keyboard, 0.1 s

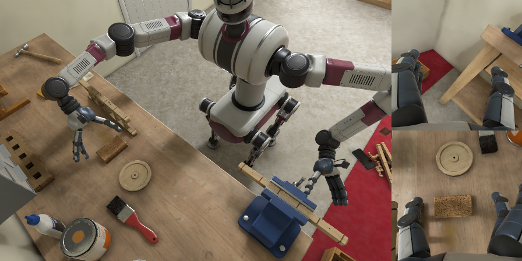R -389 724 449, 46 79 -41, -67 0 -75, 126, tips 0 -75 145, 23 102 129, 0 73 146, -23 102 129. L 439 906 288, -26 20 -94, -91 -37 17, 126, tips 0 76 145, 23 -74 147, 0 -75 147, -23 -74 147. Camera 1629, -5 83 56, 100 6 0

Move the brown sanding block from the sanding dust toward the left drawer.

R> f9 w4
